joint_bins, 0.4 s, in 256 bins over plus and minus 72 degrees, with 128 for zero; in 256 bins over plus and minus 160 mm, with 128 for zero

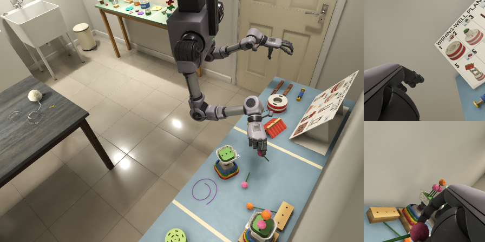R joints 3 8 108 -50 -86 63, 442 -456 199, 13 -41 -90, 31 -85 43, 13, tips 15 27 124, 22 66 125, 5 45 63, -12 43 55, -28 40 51. L joints -15 10 136 0 -55 0, 450 307 220, 49 12 -87, -87 12 -47, 96, tips 15 22 118, 27 -115 120, 5 -117 119, -17 -116 115, -42 -112 96. Torso joints 514. Base. Camera 448 -1150 1151, -33 60 -73, 93 35 -13

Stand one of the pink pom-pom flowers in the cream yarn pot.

120 125 150 117 118 90 0 128 128 128 128 128 128 128 128 128 128 128 128 128 128 128 128 128 128 128 128 128 255 128 128 128 128 128 128 128 128 128 128 128 128 128 128 128 128 128 128 128
